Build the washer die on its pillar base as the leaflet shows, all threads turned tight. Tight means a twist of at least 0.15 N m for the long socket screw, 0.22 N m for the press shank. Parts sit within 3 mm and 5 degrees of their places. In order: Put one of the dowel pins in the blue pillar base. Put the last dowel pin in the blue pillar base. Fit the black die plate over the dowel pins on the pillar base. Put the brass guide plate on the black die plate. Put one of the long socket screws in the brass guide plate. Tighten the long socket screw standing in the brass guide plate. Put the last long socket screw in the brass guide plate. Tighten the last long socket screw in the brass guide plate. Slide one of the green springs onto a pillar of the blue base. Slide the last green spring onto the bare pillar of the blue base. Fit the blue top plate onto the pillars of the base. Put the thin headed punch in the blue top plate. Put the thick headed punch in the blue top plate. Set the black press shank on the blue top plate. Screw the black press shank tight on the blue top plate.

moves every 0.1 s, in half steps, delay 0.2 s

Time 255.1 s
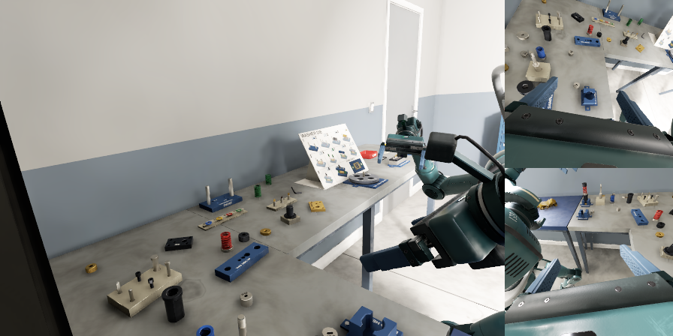C514 R612562469450544425415489551110e677602519 L542553338463561570584490553110e628553283

hold
R500498500 L500498500
R500490500e500490500 L500490500e500490500
R500480500e500480500 L500482500e500480500
R500472500e500472500 L500472500e500472500
R500466500e500466500 L500466500e500466500
R500456500e498458502 L500456500e498458500
R500452500e496454501 L500452500e498456500
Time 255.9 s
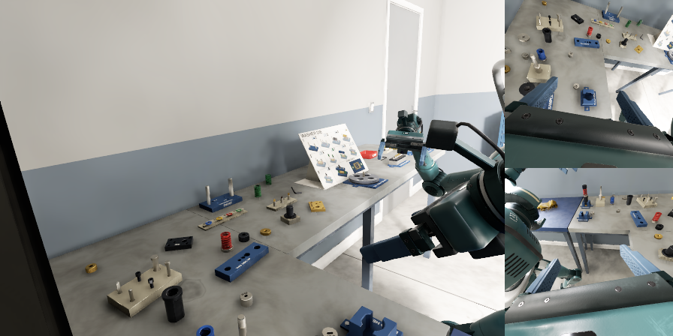C514 R612557469450544425415489551110e677596519 L542548338463561570584490553110e628547283

R500454500e498456502 L500454500e498458500
R500460500e500460500 L500460500e500460500
R500458500e500458500 L500458500e500458500
R500458500e500458500 L500458500e500458500
R500460500e500460500 L500460500e500460500
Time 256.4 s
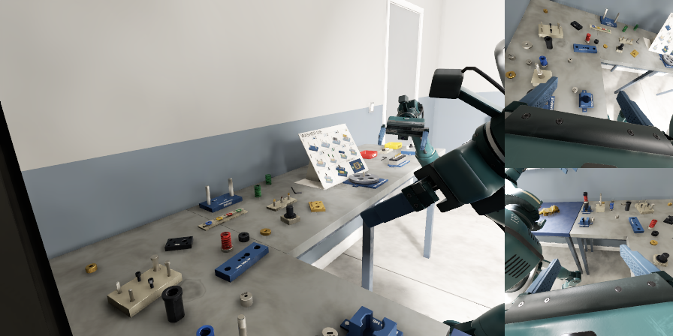C514 R612544469450544425415489551110e676583519 L542535338463561570584490553110e627535283

R500462500e500462500 L500462500e500460500
R500464500e502464500 L500464500e500462500
R500464500e502464500 L500464500e500464500
R500464500e500464500 L500464500e500464500
R500464500e500464500 L500464500e500464500
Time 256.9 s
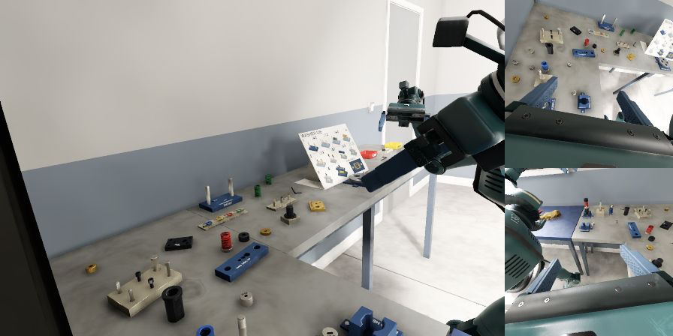C514 R612533469450544425415489551110e676573519 L542524338463561570584490553110e628524283

R500464500e500464500 L500464500e500464500
R500464500e500464500 L500464500e500464500
R500464500e500464498 L500464500e500464500
R500460500e500460500 L500460500e500460500
R500460500e500460500 L500460500e500460500
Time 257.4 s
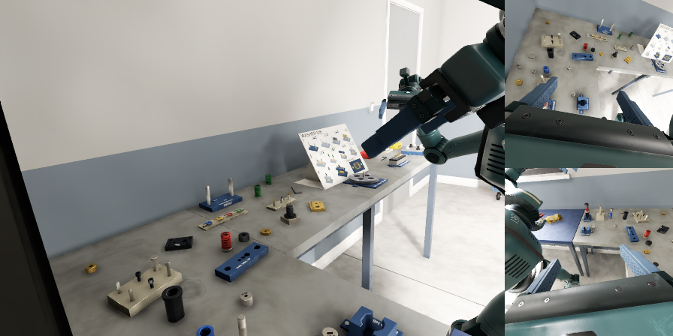C514 R612523469450544425415489551110e676562519 L542514338463561570584490553110e628514283

R500464500e502462500 L500462500e500462500
R500462500e500462500 L500462500e500462500
R500462500e500462500 L500462500e500462500
R500462500e500464500 L500464500e500462500
R500464500e500464500 L500464500e500462500
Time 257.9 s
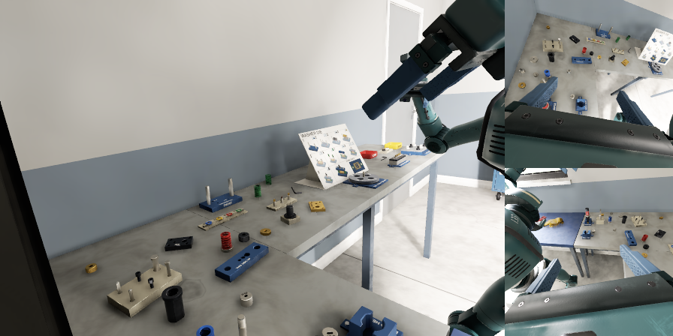C514 R612512469450544425415489551110e676551519 L542503338463561570584490553110e627503283

R500464500e500464500 L500462500e500464500
R500464500e500464500 L500464500e500464500
R500468500e502468498 L500470500e502466498
R500480500e507476497 L500480500e504472499
R500490500e504486499 L500488500e502484498
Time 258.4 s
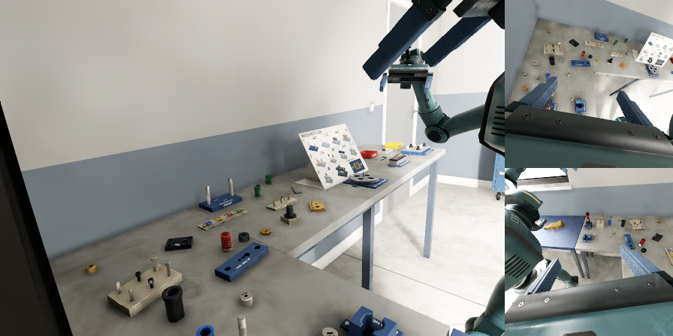C514 R612502469450544425415489551110e676542519 L542493338463561570584490553110e628493283

R500496500
hold
hold
hold
B502500499
B509499497
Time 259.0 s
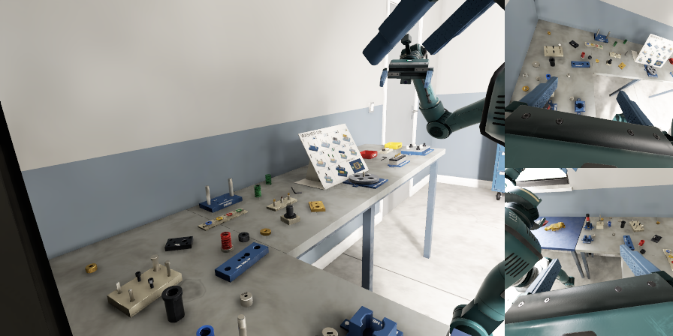C514 R612500469450544425415489551110e677540519 L542491338463561570584490553110e628491283

B520497495
B531495492
B540493489
B549492486
B555491484
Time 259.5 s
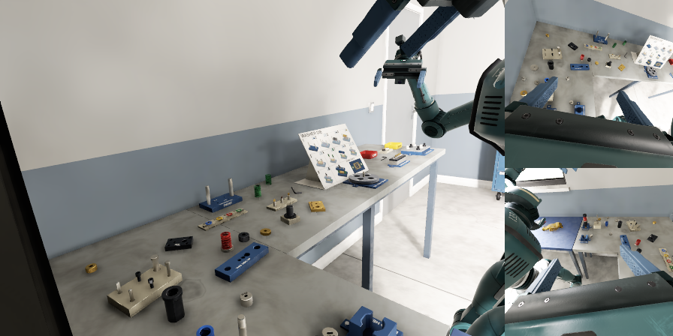C514 R606500477448544427416489553110e671540528 L533491347464561571585490551110e616491294

B559491483
B563490482
B563490482
B562490483
B559490483
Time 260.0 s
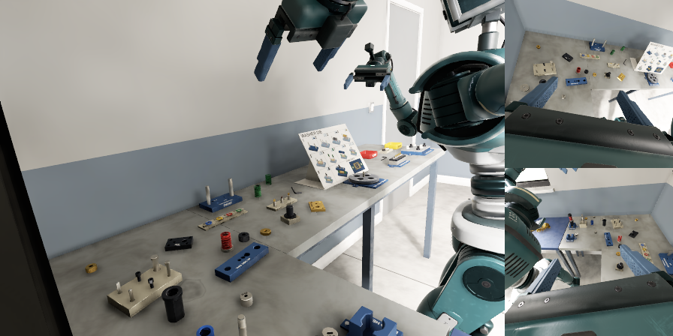C514 R589500506444544430419489558110e657540553 L508491381469561573588490546110e586491322

B554491484
B547492486
B540494489
B531495492
B521497494
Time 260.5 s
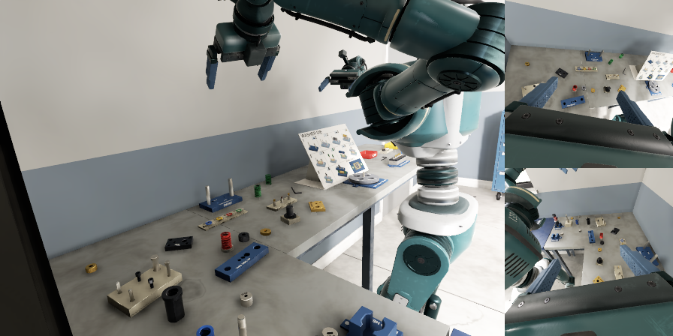C514 R575500533440544433423489563110e646540575 L487491414473561575591490540110e563491349

B509499497
hold
hold
hold
hold
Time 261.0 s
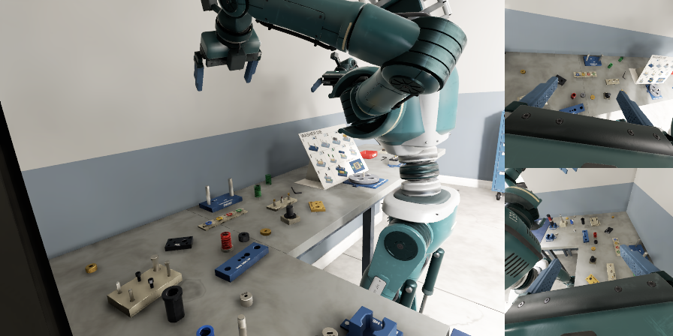C514 R572500539439544434424489564110e644540579 L482491421474561575592490539110e558491354

hold
hold
hold
L496502499500498500500
L484510498499494496500
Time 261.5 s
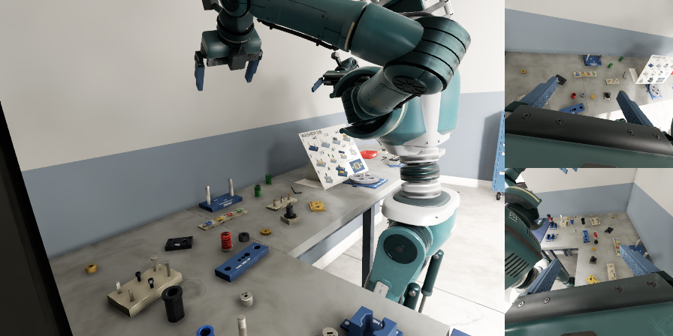C514 R572500539439544434424489564110e644540579 L482491421474561575591490539110e558491354

L469522491497486490500e482502501
L449536487496476485500e471506502
L430550482494468483500e465504505
L415566476493460479500e456504508
L405580472491452477500e446508510
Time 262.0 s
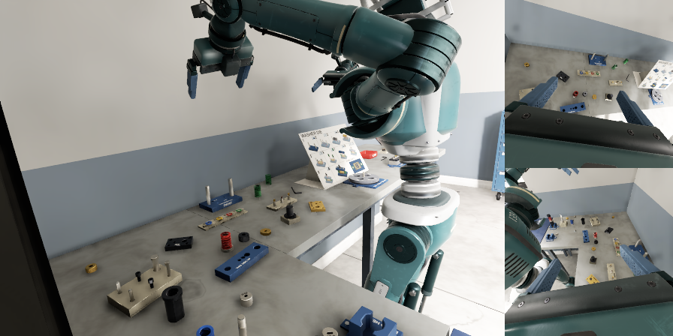C514 R572500540439544434424489564110e644540579 L473497419470565570584484552110e553491355

L400592467489446478500e444510512
L396604463487442480500e441512516
L397612459486440482500e436514521
L401616459486440486500e434520525
L407616460483442493500e433520529
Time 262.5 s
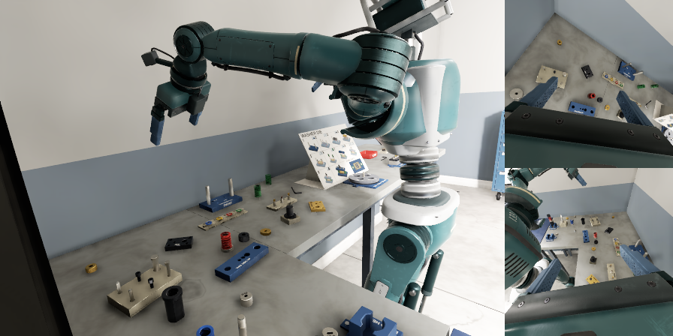C514 R572500540439544434424489564110e644540579 L443526409456580541540477589110e536495359

L415614461482446499500e439524530
L424608465483450504500e443524532
L433600472482456510500e445526534
L444588482484466512500e451530533
L453578489486474514500
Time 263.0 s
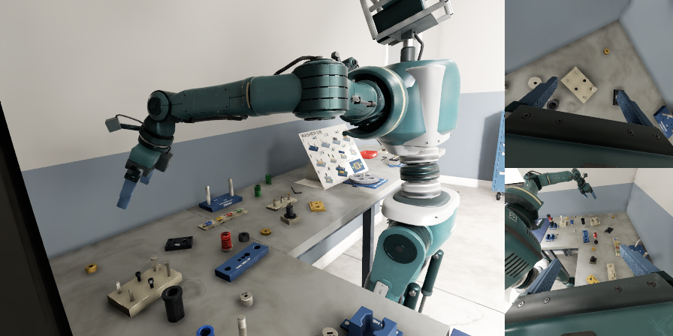C514 R572500540439544434424489564110e644540579 L423554400447584507496490599110e520501368

L460566494488480514500
L468558499490486515500
L477544503494490513500
L485532504497494510500
L489520505497498506500
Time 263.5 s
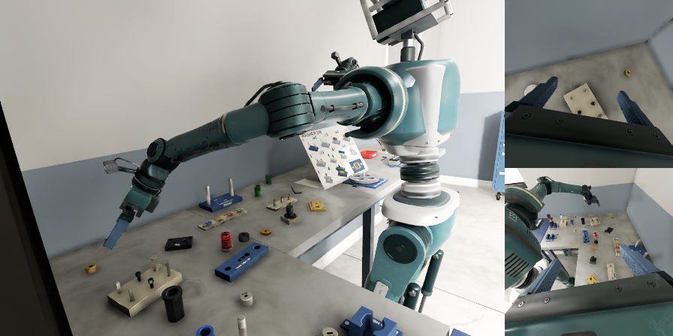C514 R572500540439544434424489564110e644540579 L411573399437576486477499597110e510508376

L495512503
hold
L500500500
hold
hold
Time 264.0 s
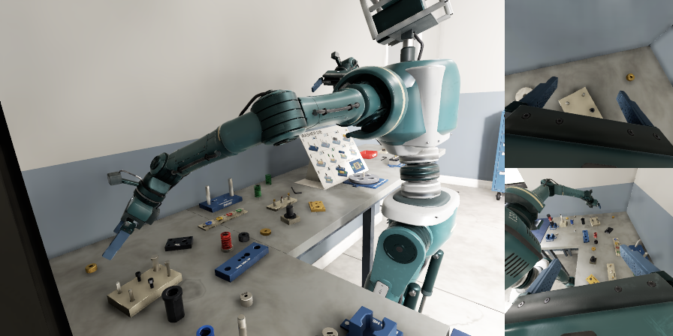C514 R572500540439544434424489564110e644540579 L409577399435574483475500597110e509510377

L500516500500500500460
L500534500500500502460
L500550500500500502460
L500556500500500500460
L500550500500500500460
L500536500500500500460
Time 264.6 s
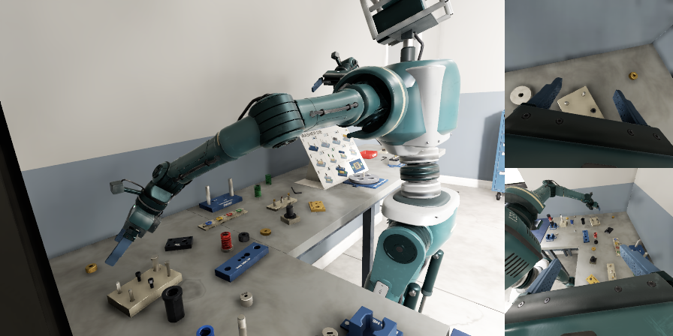C514 R572500540439544434424489564110e644540579 L409585399434573483475500597086e506512380

L500518500500500500460
L500506500500500500460
L500500500500500500466
hold
hold
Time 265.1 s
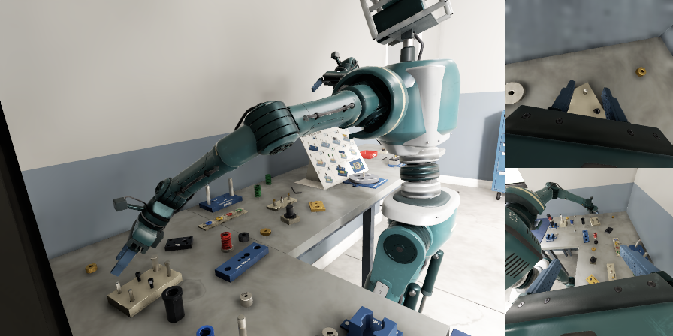C514 R572500540439544434424489564110e644540579 L409592399434573483475499597041e505514381

hold
hold
L496522499500500498500
L492544497
L492548499
